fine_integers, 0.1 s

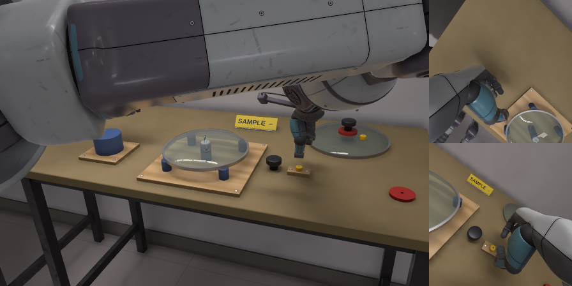R 743 -463 66, 0 0 -100, 100 -3 0, 11, tips 24 36 133, 26 81 135, 8 54 93. L 811 69 153, -22 -79 -57, -15 -55 82, 43, tips 21 -27 153, 30 -89 155, 6 -90 154. Camera -171 -568 525, 85 33 -42, 34 -94 -5
74287,-46292,6633,22521,21895,-97,1149,2379,3562,13315,2584,8081,13512,837,5421,9314,81083,6903,15299,21603,-2907,-1519,4272,2138,-2660,15324,2998,-8939,15453,563,-9007,15446

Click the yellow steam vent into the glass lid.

74354,-46083,5933,22547,21888,-93,1161,2362,3554,13314,2537,8095,13514,836,5423,9327,81094,6898,15309,21601,-2910,-1516,4248,2165,-2708,15326,3001,-8932,15456,560,-9072,15449
